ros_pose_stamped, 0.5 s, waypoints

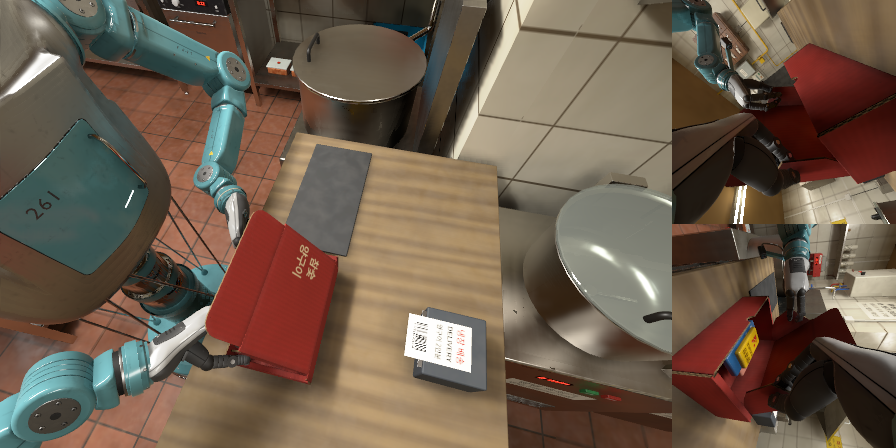R 447 -144 139, 74 0 -68, 16 97 18, 0, tips 15 30 124, 21 42 123, 4 46 124. L 444 49 139, 100 -2 -5, 1 97 -24, 0, tips 15 -30 124, 22 -41 122, 3 -46 125. Camera 605 -188 649, -12 50 -85, 97 23 -1
right_pose: {position: {x: 0.4470, y: -0.1436, z: 0.1386}, orientation: {x: 0.111, y: 0.909, z: 0.048, w: 0.400}}
right_gripper: {position: 0.0000}
right_thumb: {thumb_x: 0.0147, thumb_y: 0.0301, thumb_z: 0.1235}
right_index: {index_x: 0.0209, index_y: 0.0420, index_z: 0.1226}
right_middle: {middle_x: 0.0037, middle_y: 0.0458, middle_z: 0.1242}
left_pose: {position: {x: 0.4438, y: 0.0486, z: 0.1392}, orientation: {x: -0.081, y: 0.721, z: -0.090, w: 0.682}}
left_gripper: {position: 0.0000}
left_thumb: {thumb_x: 0.0147, thumb_y: -0.0300, thumb_z: 0.1240}
left_index: {index_x: 0.0217, index_y: -0.0414, index_z: 0.1224}
left_middle: {middle_x: 0.0026, middle_y: -0.0458, middle_z: 0.1247}

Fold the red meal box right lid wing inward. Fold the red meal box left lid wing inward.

right_pose: {position: {x: 0.4429, y: -0.1466, z: 0.1432}, orientation: {x: 0.112, y: 0.909, z: 0.049, w: 0.398}}
right_gripper: {position: 0.0040}
right_thumb: {thumb_x: 0.0142, thumb_y: 0.0255, thumb_z: 0.1239}
right_index: {index_x: 0.0213, index_y: 0.0463, index_z: 0.1237}
right_middle: {middle_x: 0.0036, middle_y: 0.0501, middle_z: 0.1242}
left_pose: {position: {x: 0.4449, y: 0.0493, z: 0.1382}, orientation: {x: -0.082, y: 0.722, z: -0.091, w: 0.681}}
left_thumb: {thumb_x: 0.0187, thumb_y: -0.0482, thumb_z: 0.1187}
left_index: {index_x: 0.0188, index_y: -0.0339, index_z: 0.1184}
left_middle: {middle_x: 0.0055, middle_y: -0.0374, middle_z: 0.1194}
